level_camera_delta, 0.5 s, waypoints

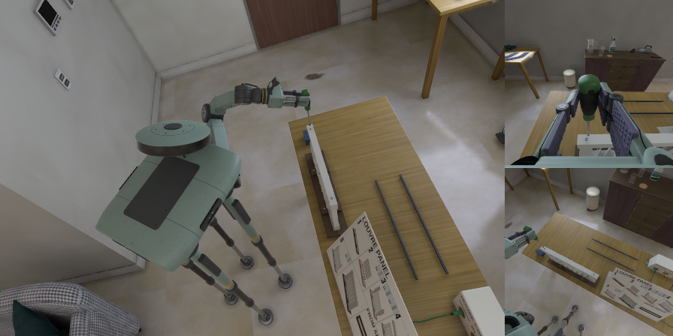R -34 926 983, 93 37 7, 9 -4 -100, 32. Base. Camera 2170, -21 79 58, 97 26 0

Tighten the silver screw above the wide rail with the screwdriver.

R499512497505471498468
